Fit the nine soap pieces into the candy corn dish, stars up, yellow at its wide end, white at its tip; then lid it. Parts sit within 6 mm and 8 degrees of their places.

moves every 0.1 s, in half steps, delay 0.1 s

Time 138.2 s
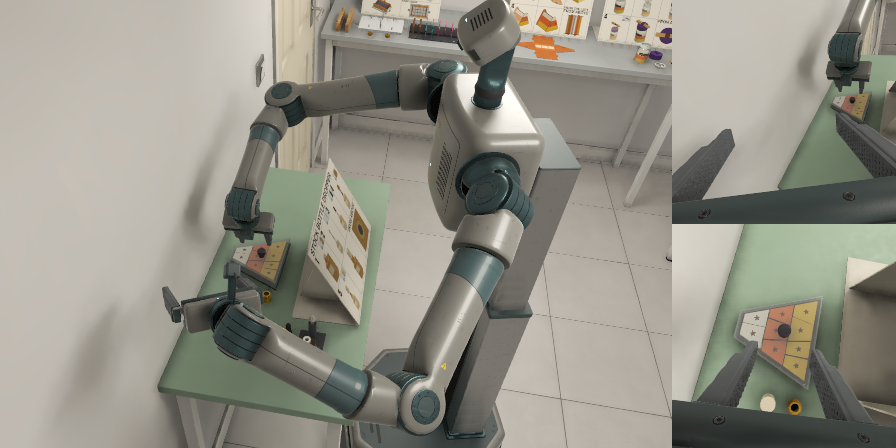C542 R459796559504589545600500491066e479712608 L447721449459548577590511541128e548731395

hold
hold
hold
hold
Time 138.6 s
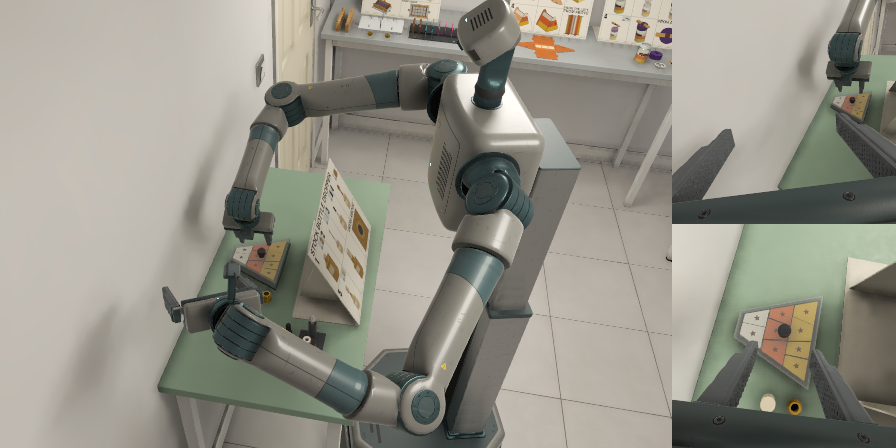C542 R459796559504589545600500491066e479712608 L447721449459548577590511541128e548731395

hold
hold
hold
hold
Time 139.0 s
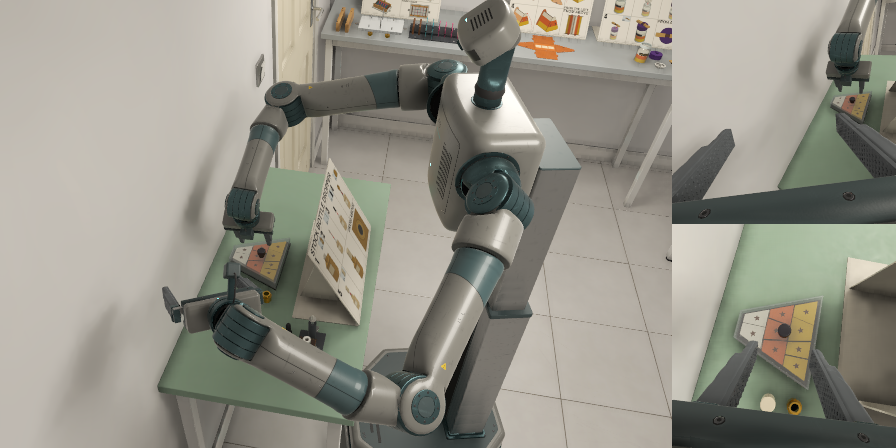C542 R459796559504589545600500491066e479712608 L447721449459548577590511541128e548731395

done
